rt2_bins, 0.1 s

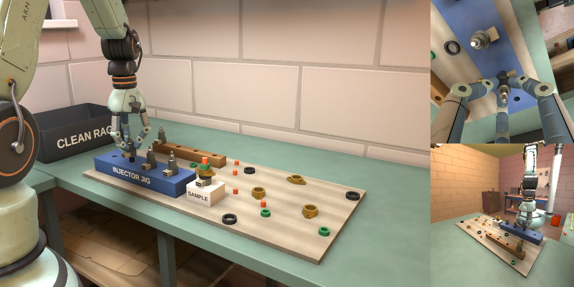R 307 270 101, 0 0 -100, -77 64 0, 16, tips 0 -14 147, 16 9 147, -13 8 146. Base. Camera -40 -561 398, 57 76 -33, 79 -61 -2

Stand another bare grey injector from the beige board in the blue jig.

0 128 128 126 128 128 128 253 128 128 128 128 128 128 128 128 128 128 128 128
